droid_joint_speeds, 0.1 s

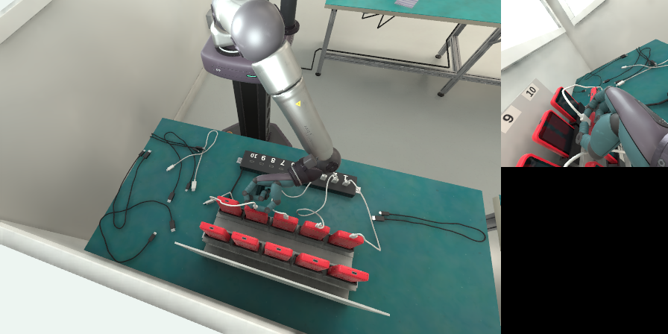R joints -31 68 23 82 -92 94 -132, 579 217 150, 92 -20 -34, -22 -98 -3, 0, tips 17 36 105, 19 56 108, 6 46 63, -11 43 56, -22 41 51. Torso joints 743. Base. Camera 738 291 754, -42 -18 -89, -29 96 -6

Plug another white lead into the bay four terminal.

[0.09, -0.17, 0.02, 0.33, -0.20, -0.31, 0.12, 1.00, 0.000, 0.000, 0.000, 0.000, 0.000, 0.000, 0.000, 0.000, 0.000, 0.000, 0.000, 0.000, 0.000, 0.000, 0.000, 0.000, 0.000, 0.000, 0.00]
